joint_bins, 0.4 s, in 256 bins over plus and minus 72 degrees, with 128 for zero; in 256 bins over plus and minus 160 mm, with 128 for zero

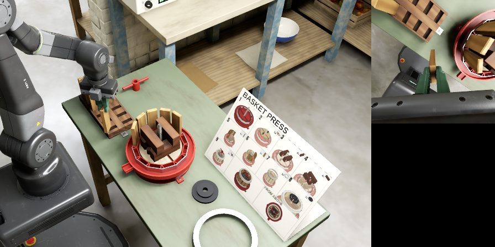R joints -27 11 121 1 48 -15, 329 68 212, 0 1 -100, 66 -75 -1, 11. Torso joints 480. Base. Camera -5 -865 1210, 39 54 -75, 82 -58 1

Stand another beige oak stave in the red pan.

166 125 128 129 132 38 0 128 128 128 128
